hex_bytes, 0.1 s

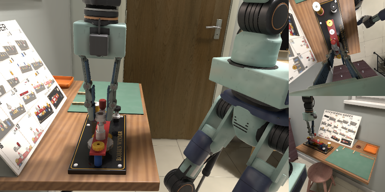R -79 217 475, 0 100 0, 100 0 7, 24. Base. Camera 1137, 3 35 94, 100 -7 0

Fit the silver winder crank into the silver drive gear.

8027FF81C800800800DF7800800800
